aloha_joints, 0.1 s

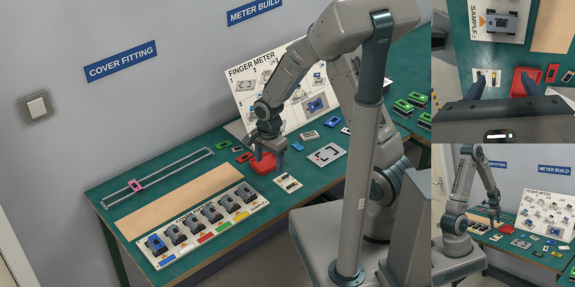R joints -29 25 3 127 -3 28 92, 396 209 78, 1 1 -100, 84 54 1, 74. Torso joints 530. Base. Camera -796 545 1174, 77 -11 -63, -21 -98 -8
[-0.510, 0.428, 0.054, 2.213, -0.047, 0.493, 1.599, 0.67, 0.530, 0.000, 0.000, 0.000]

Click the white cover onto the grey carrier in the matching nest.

[-0.325, 0.426, 0.064, 2.220, -0.049, 0.489, 1.401, 0.67, 0.530, 0.000, 0.000, 0.000]
